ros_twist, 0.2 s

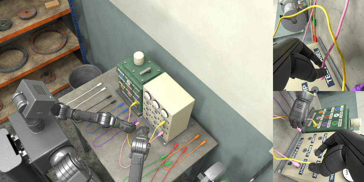R 469 -228 228, 53 -11 -84, 21 98 0, 9, tips 13 24 105, 13 55 105, 6 37 62, -8 34 55, -18 34 49. L 502 -68 59, 79 8 -60, -9 100 0, 0, tips 13 -31 105, 14 -47 106, 5 -37 58, -8 -34 52, -18 -34 47. Base. Camera 74 -689 1464, 35 47 -81, 80 -60 -1

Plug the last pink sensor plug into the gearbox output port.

right_twist: {linear: {x: 0.000, y: 0.000, z: 0.000}, angular: {x: 0.00, y: 0.00, z: 0.00}}
right_gripper: {position: 0.009}
right_thumb: {thumb_x: 0.000, thumb_y: 0.000, thumb_z: 0.000}
right_index: {index_x: 0.000, index_y: 0.000, index_z: 0.000}
right_middle: {middle_x: 0.000, middle_y: 0.000, middle_z: 0.000}
right_ring: {ring_x: 0.000, ring_y: 0.000, ring_z: 0.000}
right_little: {little_x: 0.000, little_y: 0.000, little_z: 0.000}
left_twist: {linear: {x: 0.001, y: 0.001, z: 0.002}, angular: {x: 0.00, y: 0.00, z: 0.00}}
left_gripper: {position: 0.000}
left_thumb: {thumb_x: 0.000, thumb_y: 0.000, thumb_z: 0.000}
left_index: {index_x: 0.000, index_y: 0.000, index_z: 0.000}
left_middle: {middle_x: 0.000, middle_y: 0.000, middle_z: 0.000}
left_ring: {ring_x: 0.000, ring_y: 0.000, ring_z: 0.000}
left_little: {little_x: 0.000, little_y: 0.000, little_z: 0.000}
cmd_vel: {linear: {x: 0.000, y: 0.000}, angular: {z: 0.00}}
